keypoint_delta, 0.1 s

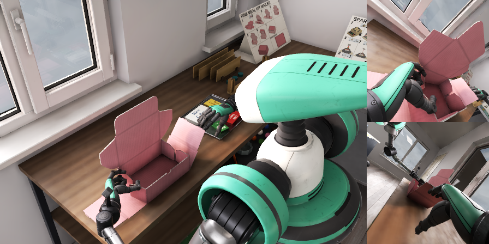R 106 919 1155, -51 74 -44, -55 -68 -49, 96, tips 15 -10 124, 21 103 125, 4 104 125, -12 104 122, -28 101 104. L -189 916 897, 68 14 72, 73 0 -68, 40, tips 17 -8 112, 14 -83 114, 7 -44 74, -10 -40 66, -21 -39 60. Base. Camera 998, 0 60 80, 100 1 0

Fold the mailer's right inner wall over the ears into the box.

R497501501502501500501501500t500500499i500501500m500500500r500500500l500502500 L501519499505499495492500507t482504498i495491500m500500500r500500500l500500500 B500500500
